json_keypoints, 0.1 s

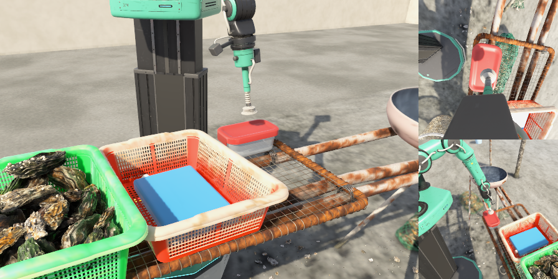R 262 401 117, 3 15 -99, 51 85 14, 40. Camera 1137 578 449, -86 -29 -42, -32 95 0
{"arm": {"points": [258.3, 383.4, 235.9, 246.7, 375.8, 112.9, 277.3, 426.7, 121.6]}}

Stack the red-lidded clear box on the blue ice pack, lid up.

{"arm": {"points": [259.3, 386.5, 226.4, 245.4, 376.5, 103.9, 275.8, 427.7, 111.0]}}
